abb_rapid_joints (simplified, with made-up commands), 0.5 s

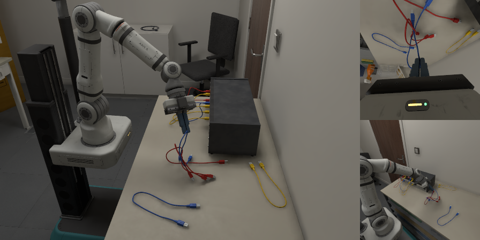R joints 11 3 122 -52 38 -95, 514 -201 185, 32 -56 -77, 86 51 -1, 2. Torso joints 370. Base. Camera 629 -1067 745, -13 85 -51, 99 15 -1
MoveAbsJ [11.4,3.2,121.7,-51.6,37.9,-95.2], v10, fine, tool0;
g_MoveTo 2.5;
Set_torso [369.9];
Set_base [0.0,0.0,0.0];

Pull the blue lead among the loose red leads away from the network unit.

MoveAbsJ [12.0,-0.1,119.8,-46.8,40.7,-101.7], v80, fine, tool0;
g_MoveTo 0.5;
